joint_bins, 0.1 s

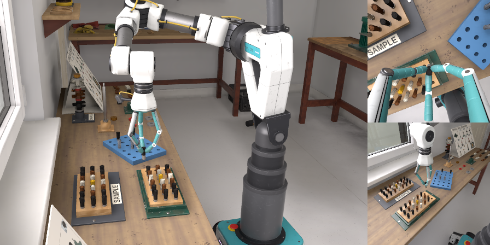R joints 112 27 -113 108 -83 71 46, 457 -18 99, 0 -1 -100, -86 -52 0, 8, tips 0 -10 198, 10 6 198, -8 4 199. Torso joints 243. Base. Camera 690 1234 700, -26 -89 -37, -96 27 2

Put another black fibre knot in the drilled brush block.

126 127 127 127 126 127 129 0 128 128 128 128 128 128 128 128 128 128 128 128 128
